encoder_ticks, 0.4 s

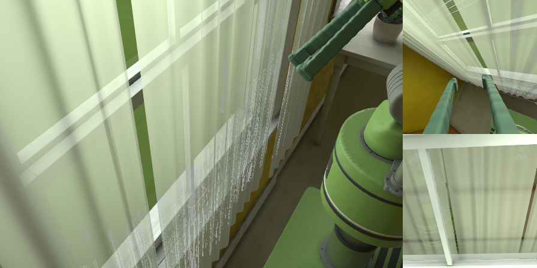R joints -17 -49 139 30 53 165, 309 207 1429, 46 56 -69, 46 -81 -35, 83. Torso joints 124. Camera 112 949 1929, 38 -61 -70, -85 -53 0
1856,1492,3633,2392,2648,3923,83,124

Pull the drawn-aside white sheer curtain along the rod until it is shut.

1866,1491,3632,2401,2661,3912,90,124
